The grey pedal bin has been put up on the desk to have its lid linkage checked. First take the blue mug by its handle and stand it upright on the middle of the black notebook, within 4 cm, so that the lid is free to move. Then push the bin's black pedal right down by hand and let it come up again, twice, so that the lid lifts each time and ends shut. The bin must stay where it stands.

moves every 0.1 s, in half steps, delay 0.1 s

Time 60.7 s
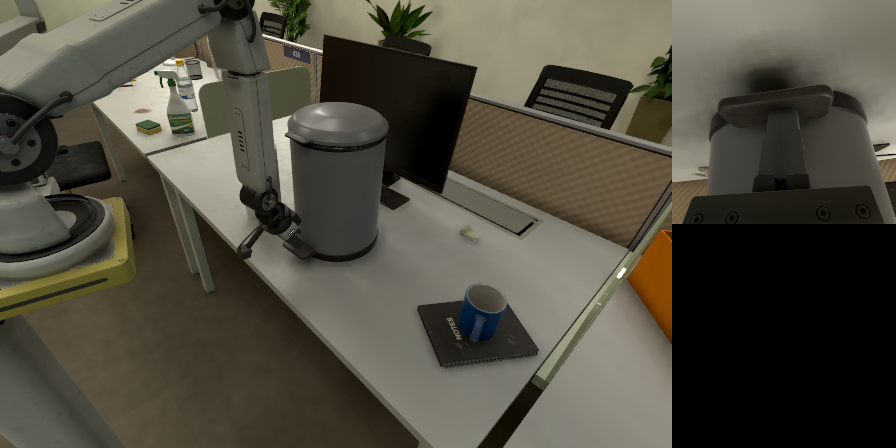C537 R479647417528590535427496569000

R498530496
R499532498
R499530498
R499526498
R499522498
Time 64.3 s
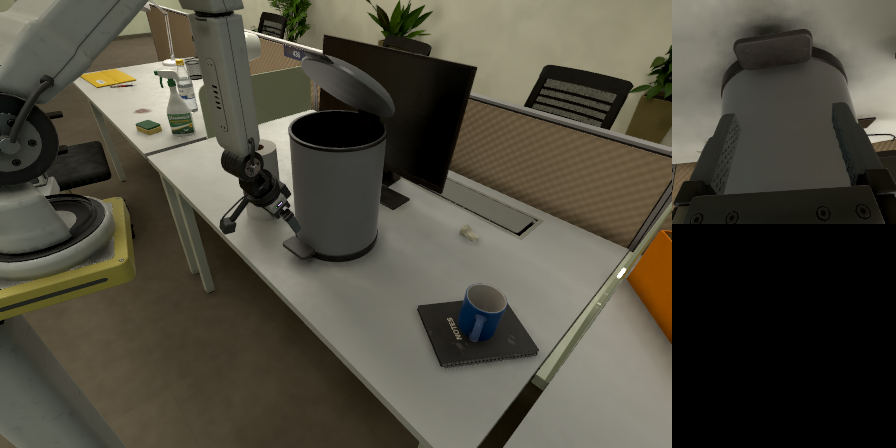C537 R475626413528590534427496569068

hold
hold
hold
hold
hold
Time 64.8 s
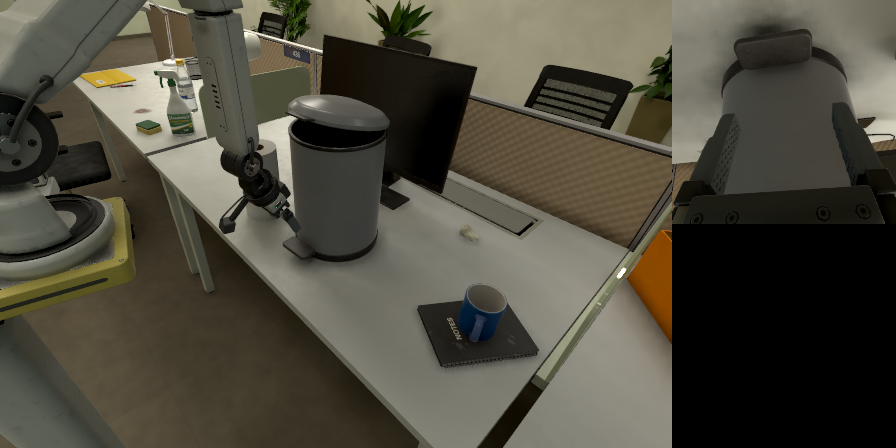C537 R475626413528590534427496569068

hold
hold
hold
hold
hold
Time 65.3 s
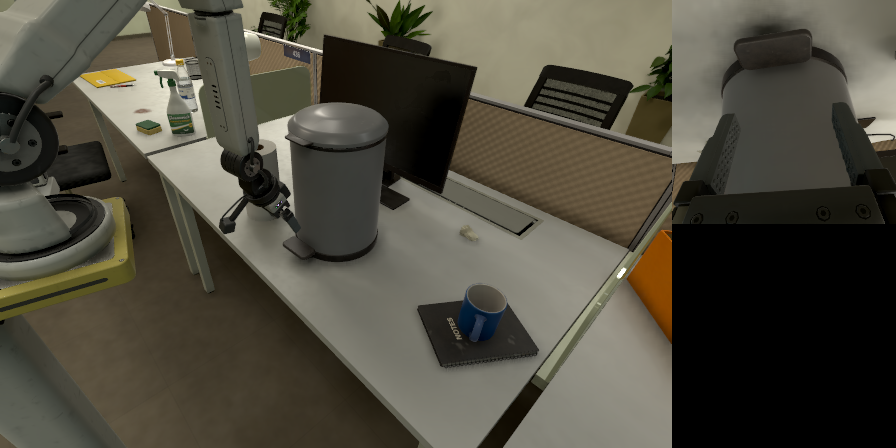C537 R475626413528590534427496569068

hold
hold
hold
hold
hold
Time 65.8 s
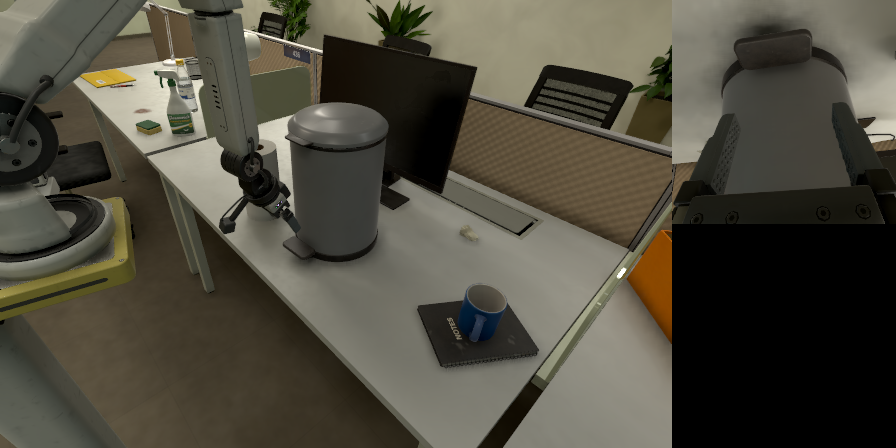C537 R475626413528590534427496569068

done
